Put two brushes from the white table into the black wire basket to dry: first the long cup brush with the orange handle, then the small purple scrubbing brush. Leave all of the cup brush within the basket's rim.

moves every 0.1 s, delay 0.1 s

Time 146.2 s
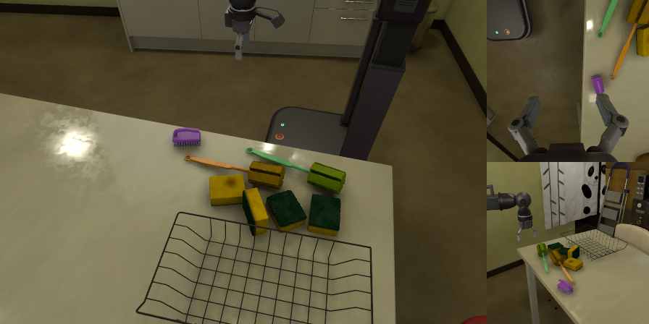C550 R499634454500600500475500403070e513585475

hold
R500502500
R500506500e500506500
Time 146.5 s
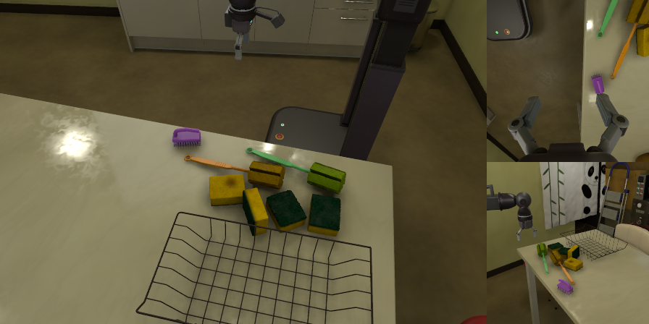C550 R499634454500600500475500403070e513586475

R500512500e500512500
R500519500e500518500
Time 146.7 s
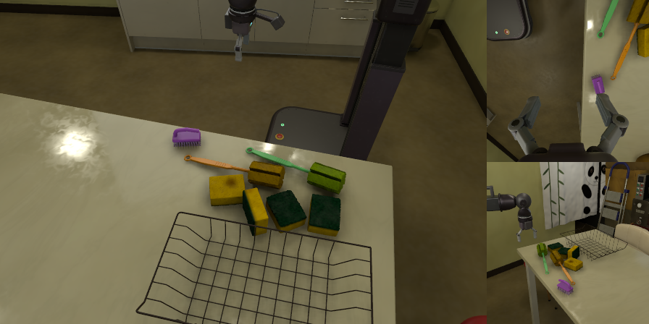C550 R500637454500600500475500403070e513588475

R500524500e500521500
R500529500e500522500
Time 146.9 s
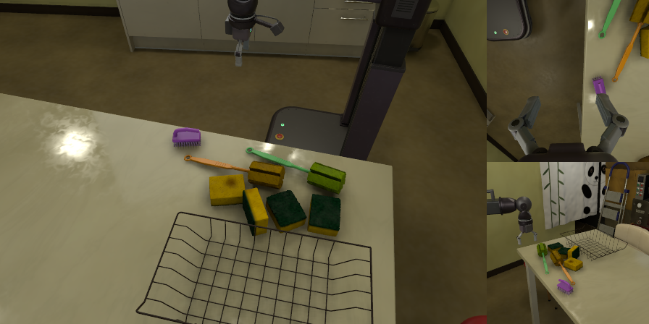C550 R500642454500600500475500403070e513593475

R500528500e500522500
R500529500e500521500
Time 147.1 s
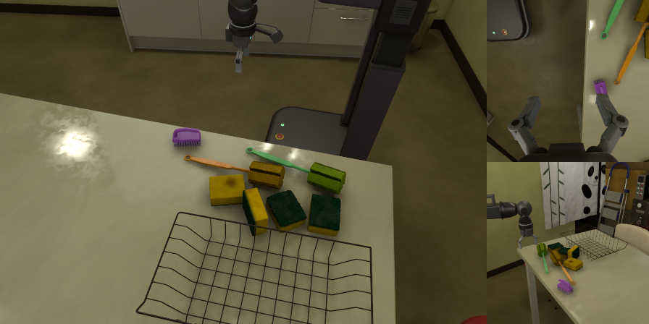C550 R500647454500600500475500403070e513598475

R500528500e500521500
R500529500e500521500
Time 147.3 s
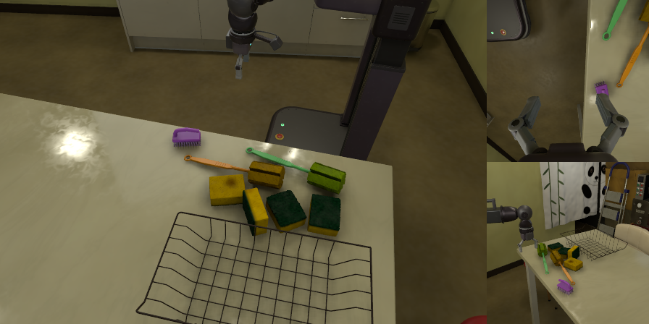C550 R500653454500600500475500403070e513603475

R500528500e500521500
R499528500e500521500
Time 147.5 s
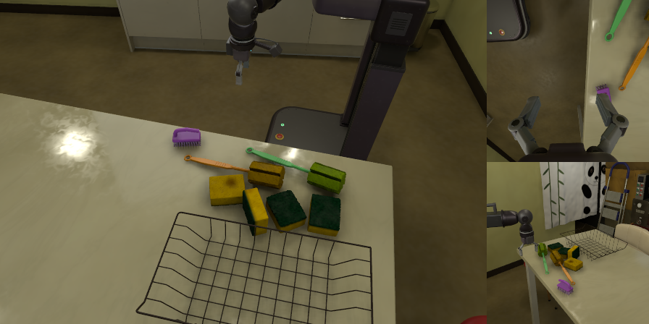C550 R500657454500600500475500403070e513608475

R499528500e500521500
R500527500e500521500
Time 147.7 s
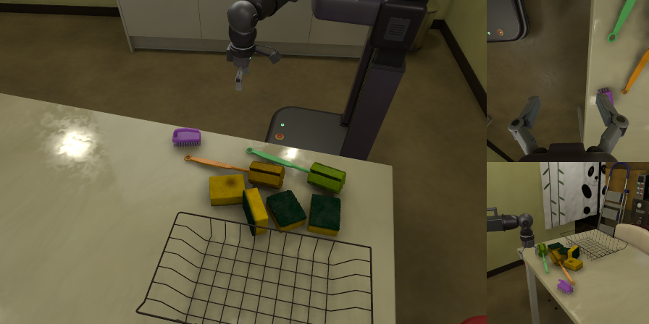C550 R499662454500600500475500403070e513613475

R500528500e500521500
R500528500e500521500
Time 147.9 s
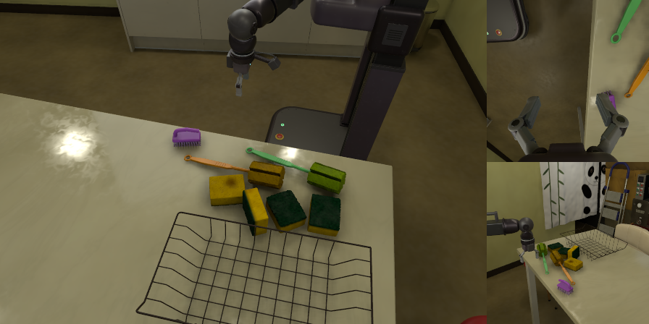C550 R500667454500600500475500403070e513618475

R500525500e500521500
R500520501e500520500
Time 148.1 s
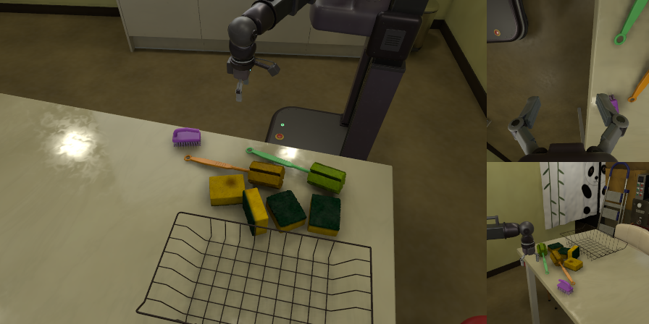C550 R500672454500600500475500403070e513623475

R500511501e500512500
hold
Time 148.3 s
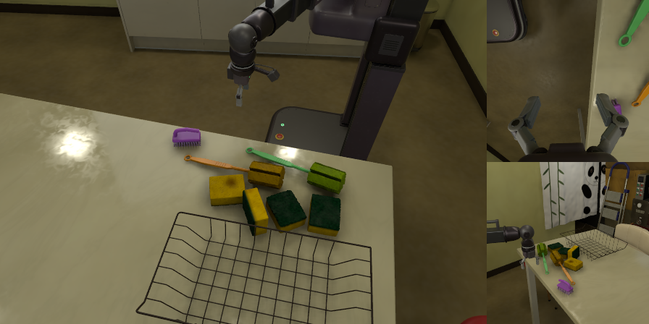C550 R500675454500600500475500403070e513626475

R500499500
hold
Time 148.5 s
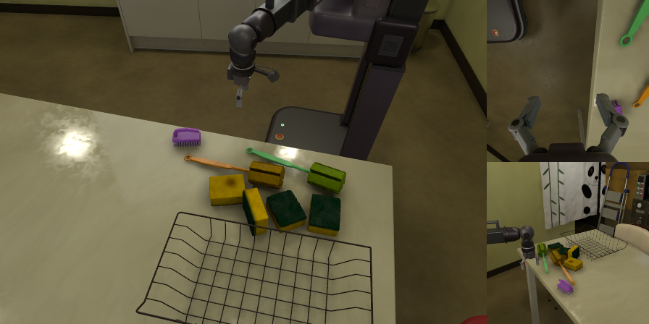C550 R500675454500600500475500403070e513626475

hold
R496500487500501500480
